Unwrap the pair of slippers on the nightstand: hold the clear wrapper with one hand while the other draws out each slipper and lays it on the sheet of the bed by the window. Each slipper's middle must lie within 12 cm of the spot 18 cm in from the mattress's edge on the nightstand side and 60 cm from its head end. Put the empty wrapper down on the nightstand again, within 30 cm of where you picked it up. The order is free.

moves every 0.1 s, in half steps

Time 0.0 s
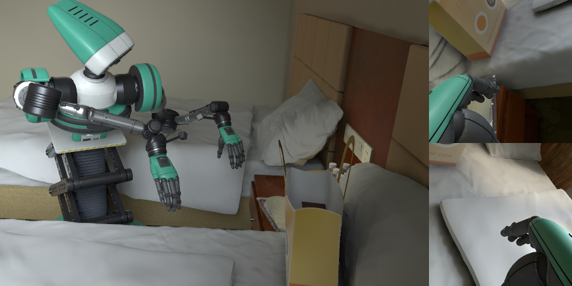C519 R473649556500600500550500413096t515488623i521606624m504606625r487607622l472604602e379577560 L520656657500600500450500587096t515512623i521394624m504394625r487393622l472396602e454640731

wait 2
Li501500500r500511501l500502501
Li502500500m501500500r500542494l502524507
Li502500500m502500500r502563467l506554496
Lr503550448l507560468
Ll505537455
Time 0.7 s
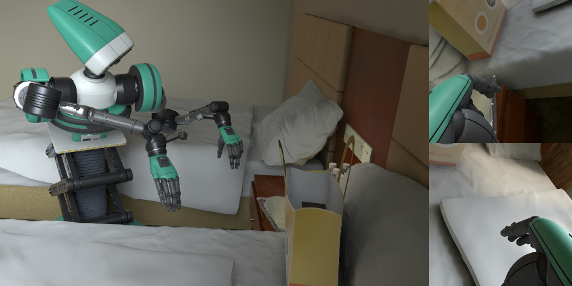C519 R472649556500600500550500413096t515488623i521606624m504606625r487607622l472604602e379577560 L520656657500600500450500587096t515512623i523395624m506394625r489457590l477451597e454640731

Ll501511465
Ll500500486
Lr500499495l500499494
hold
Ri501500500r500489501l500498501 Lr500500498
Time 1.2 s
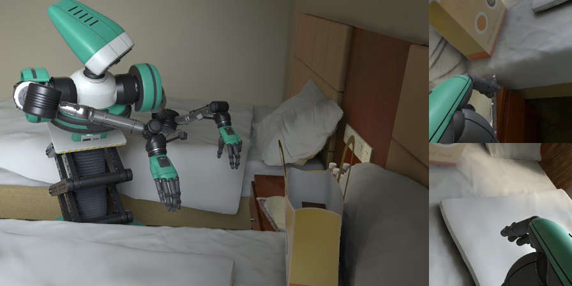C519 R472649556500600500550500413096t515488623i521606624m504606625r487607622l472604602e379577560 L520656657500600500450500586096t515512623i523394624m506394625r490460567l478461560e454640731

Ri502500500m501500500r500458494l502476507 Lr500500499
Ri502500500m502500500r502437467l506446496
Rm502500500r503450448l507440468
Rl505463455
Rl501489465
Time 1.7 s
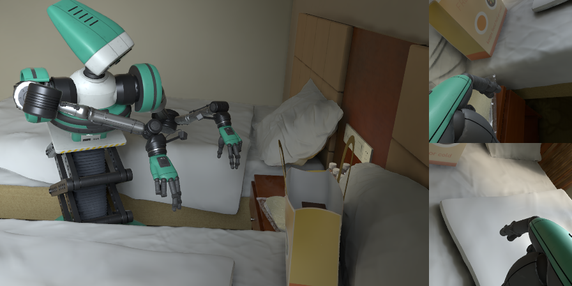C519 R472649556500600500550500413096t515488623i523605624m506606625r490540580l478541586e379577560 L520656657500600500450500586096t515512623i523394624m506394625r490460566l479461560e454640731

Rl500500486
Rr500501495l500501494 Li500502501
L503506506497498496500t500494501i500509501m500506500
Rr500500498 L510514511493492493500t500489501i500514501m500512500
Rr500500499 L517524518490488487500t500488501i501512500m500512500
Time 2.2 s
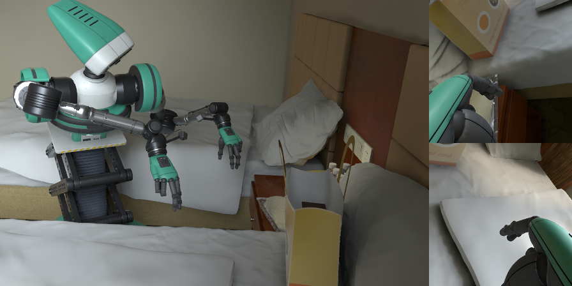C519 R473649556500600500550500413096t515488623i523606624m506606625r490540567l479539560e379577560 L521657657503600497448504585089t515506624i523404626m506400625r490460566l479461560e451641730

R498498500 L522532523485486484500t500487500i501510500m500512500
L522536525483484482500t500488500i500511500m500512500
L524538527483482480500t500487500i500511500m500512500e429512489
L524538527485482480500t500487500i500511500m500512500e437500498
L524538527485482480500t500489500i500505500m500512500e446490504
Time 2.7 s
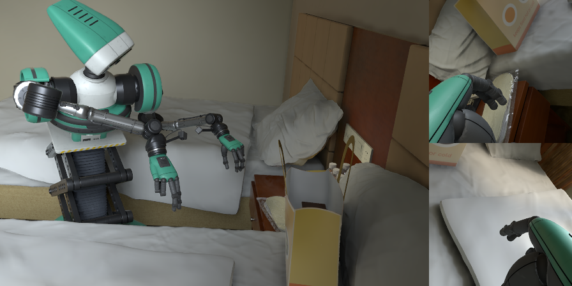C519 R472649556500600500550500413096t515488623i523606624m506606625r490540566l479539560e379577560 L528666663520597485438524575051t515486624i524422626m506419625r490460566l479461560e434645728

L524538527483482480500t500492500i500506500m500505500e453488507
L524538527482482478500t500498500m500504500e461486508
L524540525483482480500t500501500i500501500e469488507
L524538525483482480500t500494499i500504499m500506499r500500499l500500499e479486509
L526538526483482480500t500498500i500501500m501501500r499500500l501500500e492482515
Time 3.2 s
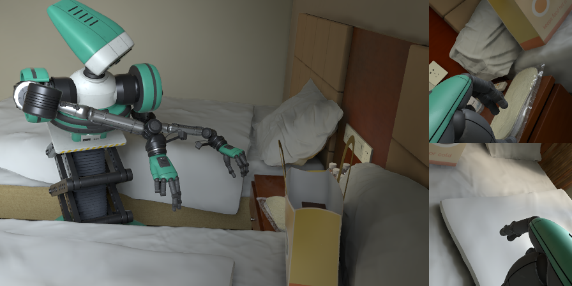C519 R472649556500600500550500413096t515488623i523606624m506606625r490540566l479539560e379577560 L536676669539589475433546559037t515479624i524427625m506428625r490460566l478461560e425641730

L526538524482482478500t500495499i500504499m500502499r500500499l500500499e509472529
L526538524482482478500t500502500i500499500m500498500r500500501l500500501e536452547
L526540526483480480500e564438557
L529540530485478480500e574448543
L524538525483482480500
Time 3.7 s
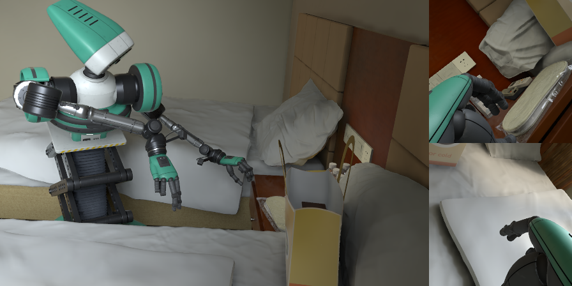C519 R472649556500600500550500413096t515488623i523606624m506606625r490540566l479539560e379577561 L543686676558576471435565539035t515478624i524428625m506428625r490460567l478461560e436629741

L526536522485482482500r500500499l501500499
L525536514487486484500
L524538508490490487500
L523538503493494493500
L522538497497496496500
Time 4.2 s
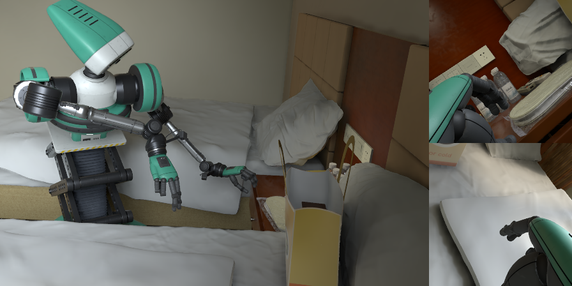C519 R472649556500600500550500413096t515488623i523606624m506606625r490540566l479539560e379577561 L550696680570565471440576524036t515479624i524428625m506428625r490460566l479461559e444635737

L519536493
L517534493
L515528494
L510518496
hold
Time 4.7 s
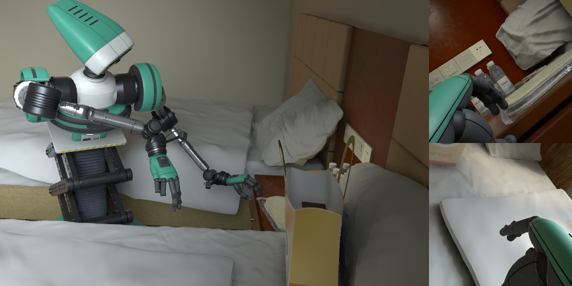C519 R472649556500600500550500413096t515488623i523606624m506606625r490540566l479539560e379577561 L554704678571564471441577524036t515479624i524428625m506428625r490460566l479461559e450639732

hold
L502500500
L509502495t500496500i500504500m500504500
L519504489
L523502490t500496500i500504500m500504500
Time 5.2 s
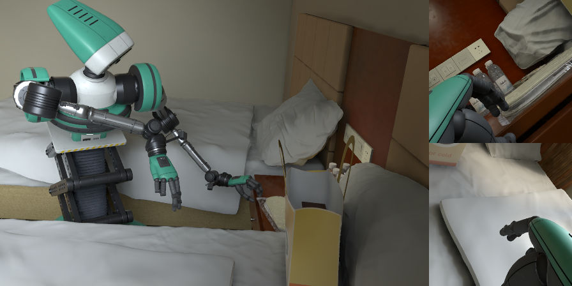C519 R472649556500600500550500413096t515488623i523606624m506606625r490540566l479539560e379577561 L557705677571564471440577524029t515475624i524431625m506431625r490460566l479461559e452640731

L521498493t500497500i500504500m500504500
L517492493t500497500i500504500m500504500
L513488494t500497500
L511488494t500499500i500501500m500501500
L509490495t501490498i499505499m500504499r500500498l500500499
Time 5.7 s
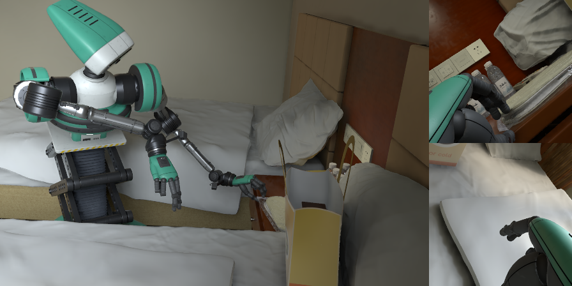C519 R472649556500600500550500413096t515488623i523606624m506606625r490540566l479539560e379577561 L561703675571564471440576524023t515473624i524436625m506436625r490460566l479461559e454641729

L506494497t500499500i499500500m501500500r500500501l500500501
Lt500492498i500502499m500502499r500500499l500500499
Li500501500m500502500r500499498l500500498
Li500502500r500500497
Lm500501500r500499498l500499498
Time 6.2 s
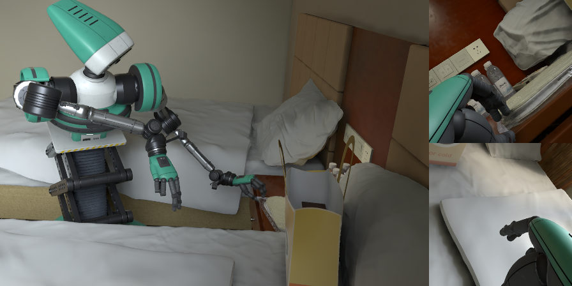C519 R472649556500600500550500413096t515488623i523606624m506606625r490540566l479539560e379577561 L561703675571565472440576524019t516473624i523439625m506439624r490460563l479461557e454641729

L508498499i500501500
L510498498t500492499
L510500498
L508504499m500501500
L508506499t500490498i500501500
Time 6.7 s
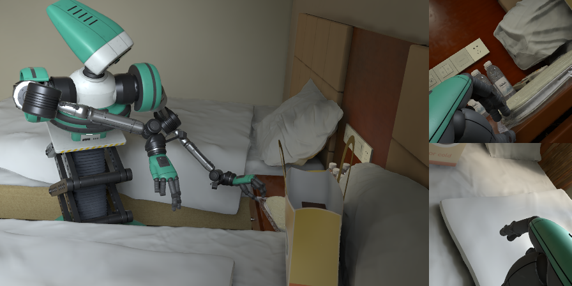C519 R472649556500600500550500413096t515488623i523606624m506606625r490540566l479539560e379577561 L561703675570565472440576524018t516472624i523440625m506439624r490459562l478460556e454641729

L508508499
Lm500501500
L508506497
L510504496
hold
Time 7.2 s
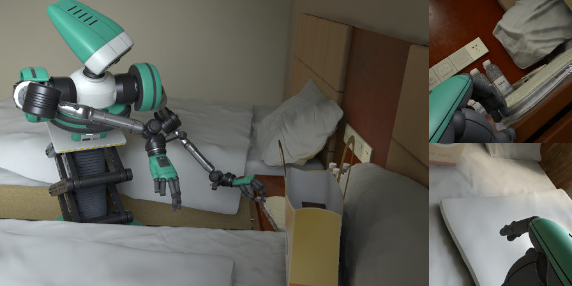C519 R472649556500600500550500413096t515488623i523606624m506606625r490540566l479539560e379577561 L561704675570565472440576524015t517471624i523440625m506441624r490459562l478460556e454642729

L512500498
hold
hold
L510500498
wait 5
L498498500r500500499l500500499
L486494500r500500498e493494509
L488490500i500501500m500501500
L496486501t499496499l501500499
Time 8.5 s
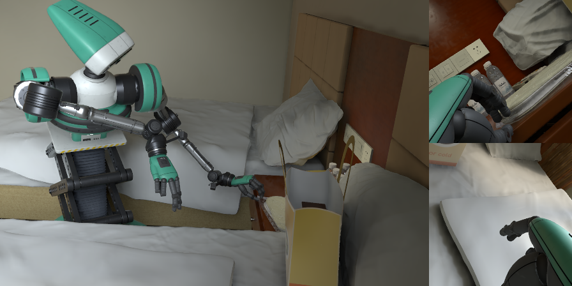C519 R473649556500600500550500413096t515488623i523606624m506606625r490540566l479539560e379577560 L559703675571565471440576524009t516464623i523441625m506441624r490459561l478460555e454641730

R500498500 L508488501t499504502i501498501m500497501r500501505l501501504
L514496500m500497501
L518500497
L515502496i500499500
hold
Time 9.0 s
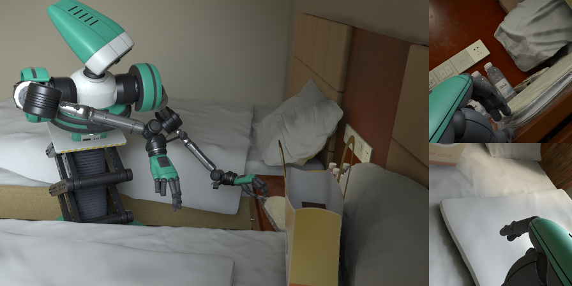C519 R473649556500600500550500413096t515488623i523606624m506606625r490540566l479539560e379577561 L563702675571564471440577524015t515468625i524439626m506438625r490460566l479461559e456641729

hold
hold
L502500500t500493500i500505500m500505500
L504502499
L504504499t500494500i500506500m500505500
L502504500t500494500i500506500m500505500
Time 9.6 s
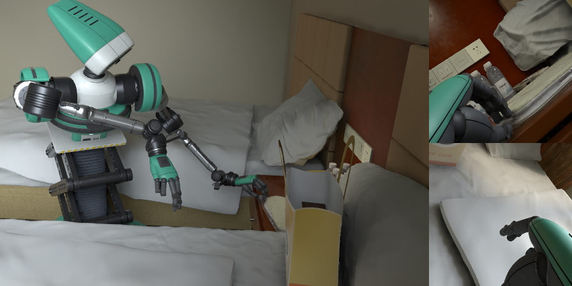C519 R473649556500600500550500413096t515488623i523606624m506606625r490540566l479539560e379577561 L563703674571564471440577524004t515462625i524443626m506443625r490460566l479461559e457641729

L500502500t500494500i500506500m500505500
L498502500t500493499i500506499m500505500
L496504503t500494499i499506499m500506500
Lt500495499i499506498m500506499
L498502500t500492497i498505498m500504497
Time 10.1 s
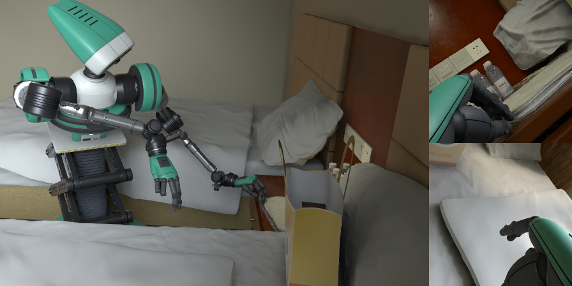C519 R473649556500600500550500413096t515488623i523606624m506606625r490540566l479539560e379577561 L563703675571564471441577524000t515460626i525448626m507448627r490460566l479461559e457641728

Lt502477491i496511495m499511493r500499498l500500498
Lt504465484i494517493m498517490r500500497
Lt505462480i494519491m497519489l501500497
Lr500500497
Lt504462480r500500497l501499498
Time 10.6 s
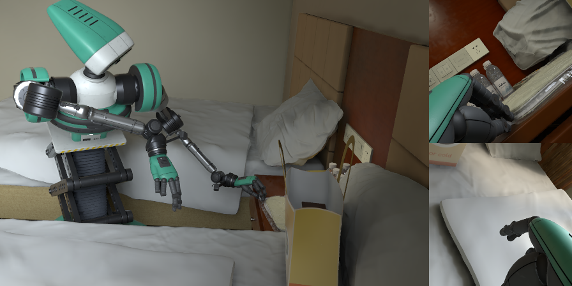C519 R473649556500600500550500413096t515488623i523606624m506606625r490540566l479539560e379577561 L563704675571564471440577524000t515458625i525449626m506451625r490460563l479461556e457641728

Li493519491r500500497l500500498
Lr500500497l500500498
R498500500502500498500t500504501i500493501m500496500 L502492500l500500498
R492500501506498489500t500510501i500487501m500490500 L503476495501504504500r500499497l500499498
R488500502511498482500t500511501i501486501m500488500 L503460493503506508500l500499498
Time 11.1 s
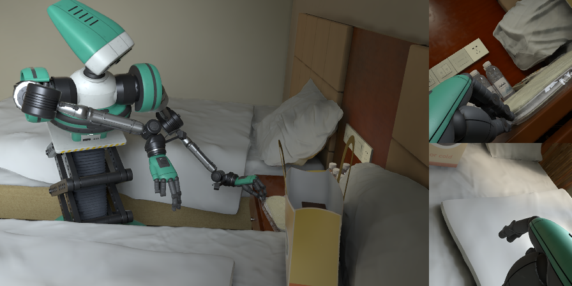C519 R472649556503600502550500414092t515492624i523598626m506602625r490540566l479539560e377577559 L563702674570565471440576525000t515458625i526449626m506451625r491460558l479460553e457641729

R486498502516496475500t500512500i501489500m500488500 L505446491505508509500r499499498
R484500500520496471500t500512500i500496500m500488500 L506438489505510509500r499499499l500499499
R482500501519496469500t500505500i500496500m500495500 L510430484506512511500
R482500501519494469500t500505500i500496500m500495500 L513426480506512513500r500498499l500499499
R482502503521494468500t500507500i500497500r500500499l500500499 L514422472506512513500
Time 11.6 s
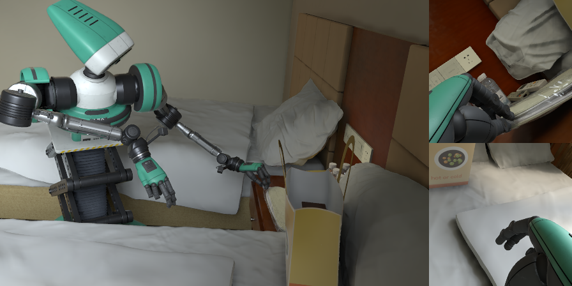C519 R469649557527594518554500416065t515506624i524586626m506587625r490540566l479539560e361582553 L565686671560573469435568534000t515457625i526449626m506451625r490458556l478459551e453637734

R482502501521496468500t500501500i500500499m500499500r500501500l501500500 L513420466506514513500
R484502500521496468500t500505500i500497500m500497500 L511422466508514513500
R484502502518496471500t500499500i500499500m500499500r500500501 L511428470508512513500
R486502504516496475500 L510440476506510513500
R490500502511498482500i500501500 L507454483505506509500
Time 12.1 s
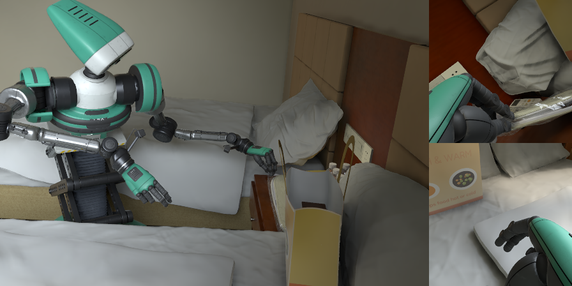C519 R466649558550580535557500418058t515510624i524584625m506584625r490540567l479539560e346592550 L568667663548581467432558546000t515457625i526449626m506451625r490457556l478458551e452648723

R496500499507498491500r500500499 L504476489503504504500
hold
R500500500
hold
hold
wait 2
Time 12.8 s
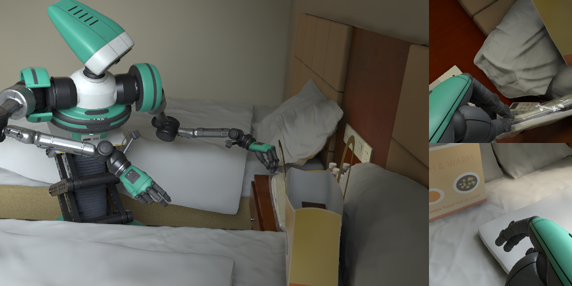C519 R465649558552577537558500418059t515510624i524584625m506584625r490540566l479539560e343593550 L569665661546583468432556547000t515457625i526449626m506451625r490457556l478458551e454647723

hold
R496500503505500493500t500505500i500495500m500495500 L504484487502500502500
R492502503512498484500t500511500i500489500m500489500 L510470470503502504500
R488504502517498477500t500512500i500488500m500488500 L514458459503504506500
R488504502522498472500t500511500i500488500m500488500 L514458459503504506500
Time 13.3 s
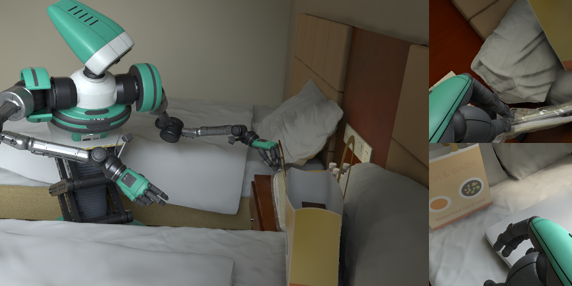C519 R464649559560566544559501419038t515520624i524573625m506573625r490540566l479539560e339598551 L571659655543585468432553550000t515457625i526449626m506451625r490457556l478458551e459647721

R486504502524496470500t500510500i500488500m500488500 L515452455503502506500
R486504502523496468500t500510500i500495500m500495500 L514448449505502505500
R486504504523496468500t500503500i500494500m500494500 L513438443505504503500
R486504504524496470500t500504500 L513432441503504504500
R486504504524498470500t500503499i499497499m500497499 L513426439503502504500e564482468
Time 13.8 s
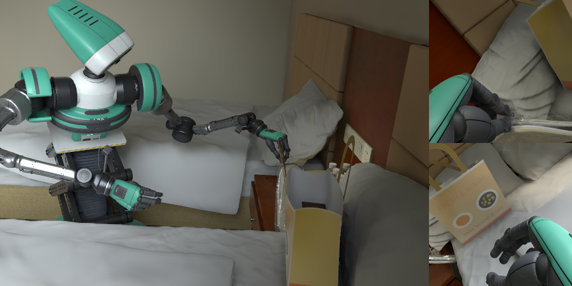C519 R461649560573537558562501422017t515530625i524562626m506562626r490540566l479539560e330611554 L574644641539587470431549553000t515457625i526449626m506451625r490457556l478458551e473644715

R486504504524498470500t501514496i499493498m500494497r500500498l500500498 L509424440503502504500
R486506504524496470500t500502500i500499500m500499500r499500500l499500500e489542520 L503424439
R488502504521496468500t500506498i500496499m500496499r500500499l500500499e498528514 L495422440
R493502507523498468500t499495502i500503501m500503501r500500501l500500501e506530513 L485424442500500500500
R497504509524498470500 L477426441
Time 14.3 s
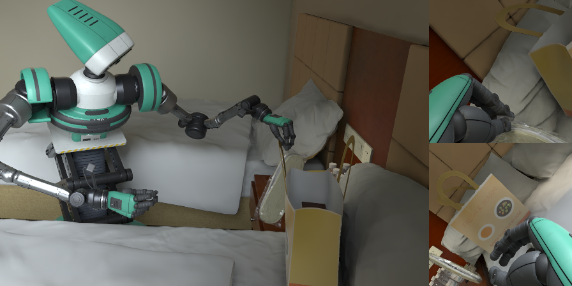C519 R459649562576503564564500423009t515536623i523559625m506560624r490540565l479539559e328622559 L573624625537588471430547554000t515457625i526449626m506451625r490457556l478458551e488637707

R505498507524500470500 L468424440
R511494508524500470500 L460424439
R514490510526500470500t500499500 L452428441
R516490512526500472500 L448430439
R518490511526500472500 L440432443
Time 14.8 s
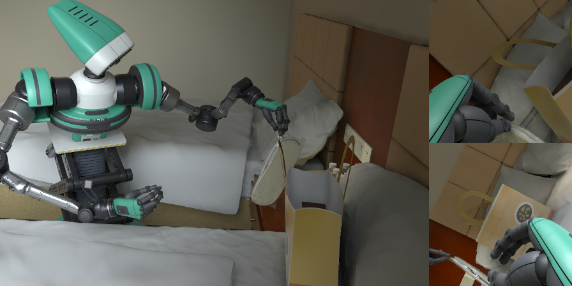C519 R462646564573469562565500424014t515533624i523561625m506562625r490540566l479539560e334632563 L562606609537588471430547554000t515457625i526449626m506451625r490457556l478458551e499626701

R518490511524500472500 L435432445
R518490511524500470500 L429432450498502500500
R518490511526500470500 L428432455
R518490513526500472500 L425432459
R518490513524500472500 L424432465
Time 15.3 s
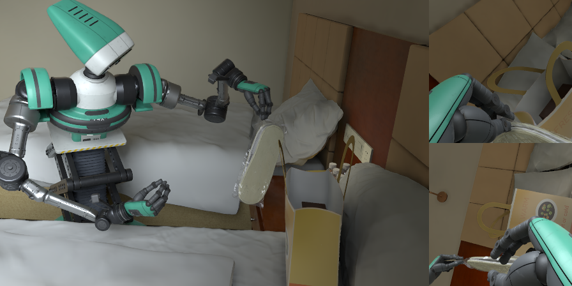C519 R466642567560439551565500424014t515533624i523561625m506562625r490540566l479539560e346641570 L543588597537588471431547554000t515457625i526449626m506451625r490457556l478458551e508613692

R520488513524502470500 L420432468
R520488513524502470500 L419432472498502498500
R520488513526500472500 L415430475
R520488513526500472500 L414430479
R520488513524500472500 L414432479500504500500
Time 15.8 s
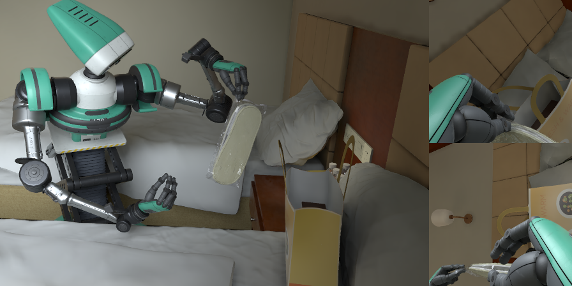C519 R471639569541415534565500424014t515533624i523561625m506562625r490540566l479539560e360647580 L522571590538587470431548554000t515457625i526449626m506451625r490457556l478458551e510605672

R518488513522500472500 L414432479
R516488512521500477500 L414432479498502498500e491434431
R513490508517500481500 L414432479498502498500e494410459
R507494505 L420436482e496394486
R503496504503500495500 L429440485e492392499
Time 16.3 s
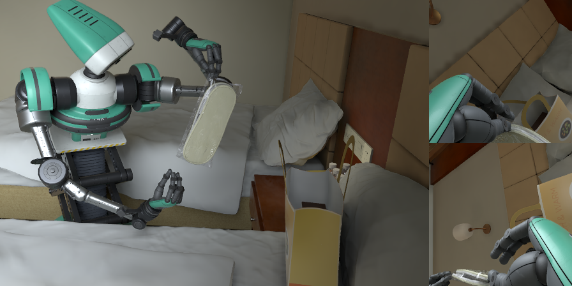C519 R473636571526406522565500424014t515533624i523561625m506562625r490540566l479539560e372648589 L500554585539587469433549555000t515457625i526449626m506451625r490457556l478458551e509586657

L437448488e486404500
R500498500500500500500 L444454489498502500500e484418500
R500500500 L448458488e479432497
L454462489e479442495
L471476494e485464496
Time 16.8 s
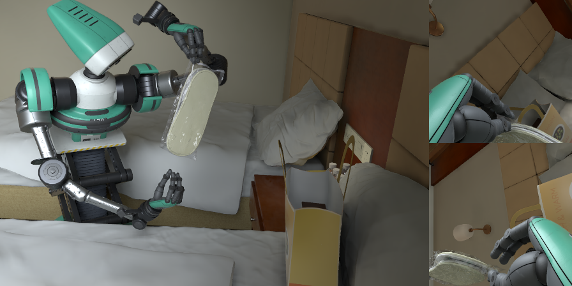C519 R473636571526406522565500424014t515533624i523561625m506562625r490540566l479539560e372648589 L487544581538587468433550555000t515457625i526449626m506451625r490457556l478458551e504565656

L488488500
hold
hold
L500500500
hold
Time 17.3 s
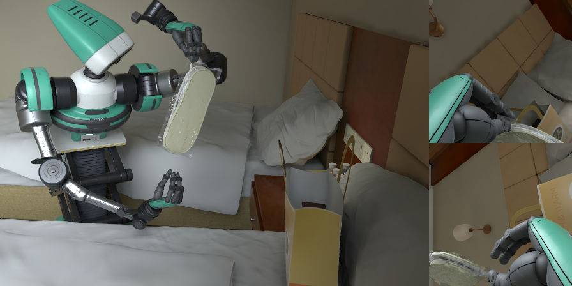C519 R473636571526406522565500424014t515533624i523561625m506562625r490540566l479539560e373648589 L486543581538587468433550555000t515457625i526449626m506451625r490457556l478458551e503563656

hold
hold
hold
hold
hold
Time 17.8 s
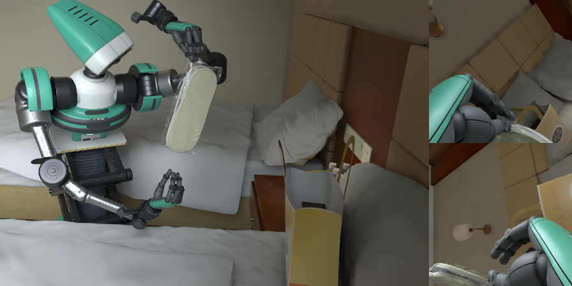C519 R473636571526406522565500424014t515533624i523561625m506562625r490540566l479539560e373648589 L486543581538587468433550555000t515457625i526449626m506451625r490457556l478458551e503563656

hold
hold
hold
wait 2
R493496495
R484490486
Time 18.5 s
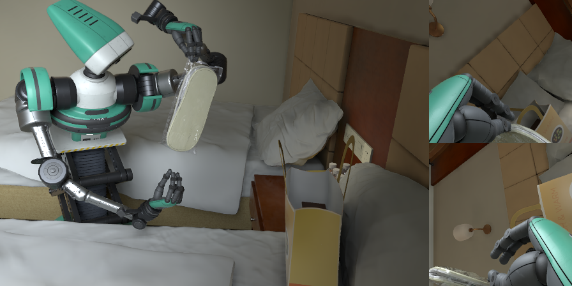C519 R473636570526406522565500424014t515533624i523561625m506562625r490540566l479539560e372648588 L486543581538587468433550555000t515457625i526449626m506451625r490457556l478458551e503563656

R477486479
R472484478
R472484476
R472484476
R477486479
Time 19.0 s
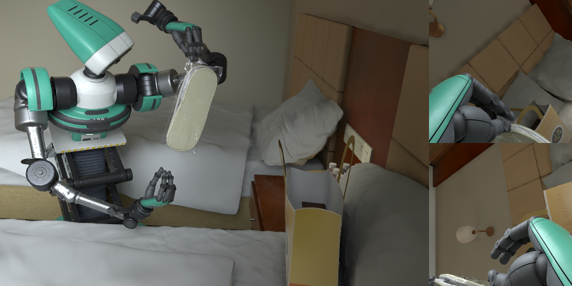C519 R467633565526406522565500424014t515533624i523561625m506562625r490540566l479539560e364648583 L486543581538587468433550555000t515457625i526449626m506451625r490457556l478458551e503563656

R481488485
R489492492
hold
hold
hold
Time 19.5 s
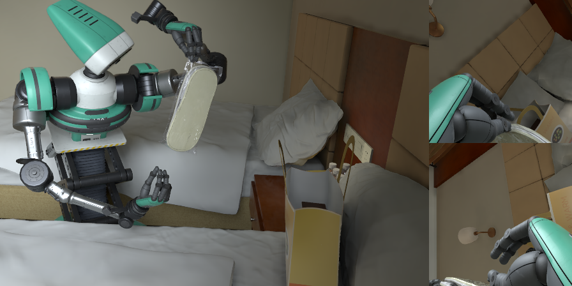C519 R464631562526406522565500424014t515533624i523561625m506562625r490540566l479539560e361648581 L486543581538587468433550555000t515457625i526449626m506451625r490457556l478458551e503563656

R505496505491498497500
R510492511483496495500
R515486516474494492500
R517484520468494489500
R520482521466494489500
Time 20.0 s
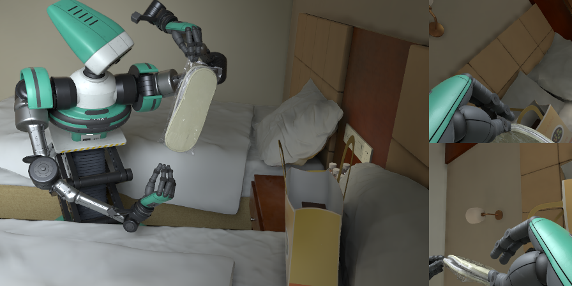C519 R467628567518411542567480428014t515532624i523561625m506562625r490540566l479539560e368644580 L486543581538587468433550555000t515457625i526449626m506451625r490457556l478458551e503563656

R521482521466494489500
R520482521466494489500
R518482522466494489500
R515484520470494490500e553464504
R513486516477496494500
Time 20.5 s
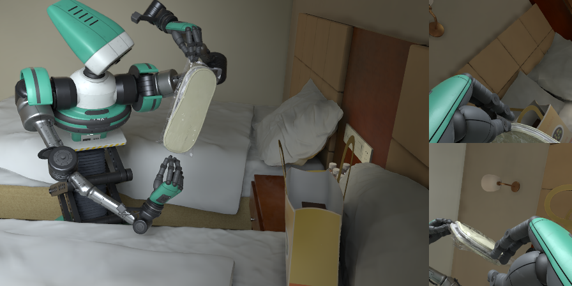C519 R471625572509424564568457440014t515532624i523561625m506562625r490540566l479539560e383636582 L486543581538587468433550555000t515457625i526449626m506451625r490457556l478458551e503564656

R507492507487498496500
R502496502
hold
hold
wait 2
R496494499502500498500t500495500i500505500m500505500 L490496502e496490503
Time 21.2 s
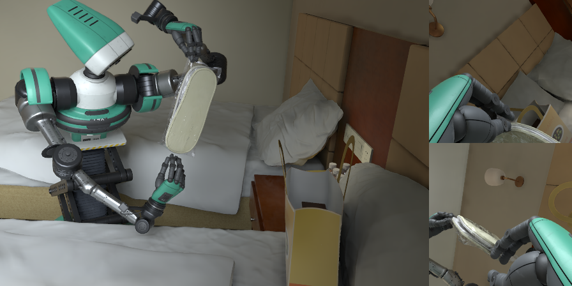C519 R472624573507427568567453443014t515532624i523561625m506562625r490540566l479539560e386634583 L486543581538587468433550555000t515457625i526449626m506451625r490457556l478458551e503564656

R493490497503500493500t500492500i500508500m500508500 L482492501e493478505
R491486495505502491500 L476490502e490476504
R489484496505502491500 L476490502e490476504
R487484494505500491500 L476492502e490478504
R489484494504500489500 L478492501e488478502
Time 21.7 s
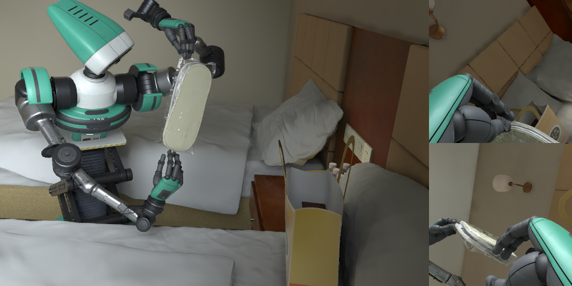C519 R469620572501424566563450441029t515525624i523569625m506570625r490540566l479539560e386633582 L480541581538587468433550555000t515457625i526449626m506451625r490457556l478458551e501558657

R489486496505500491500 L478492501e490480504
R491488495505500493500 L476492502e488478502
R495492497503500495500 L476490502e488478502
R498496500 L478492501e488482500
L486494502
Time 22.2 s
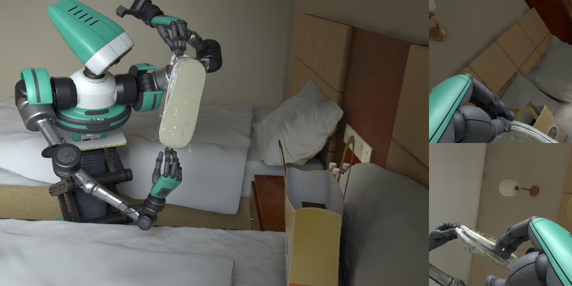C519 R467618571498423563561449439029t515525624i523569625m506570625r490540566l479539560e386633582 L475539582538587468433550555000t515457625i526449626m506451625r490457556l478458551e498552657

R500500500
hold
hold
hold
hold
